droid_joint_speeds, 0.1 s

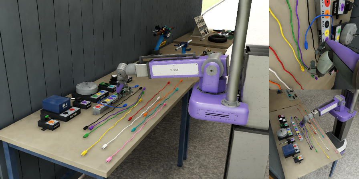R joints 6 80 57 -29 -70 -20, 574 -162 75, -45 -59 -67, 83 0 -56, 11, tips 18 26 104, 17 68 105, 6 37 87, -8 32 78, -18 32 70. Torso joints 693. Base. Camera 37 1514 805, 26 -89 -37, -96 -29 1

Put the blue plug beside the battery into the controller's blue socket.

[-0.39, -0.27, -0.052, -1.34, 0.15, 1.87, 0.88, 0.000, 0.000, 0.000, 0.000, 0.000, 0.000, 0.000, 0.000, 0.000, 0.000, 0.000, 0.000, 0.000, 0.000, 0.000, 0.000, 0.000, 0.000, 0.00]
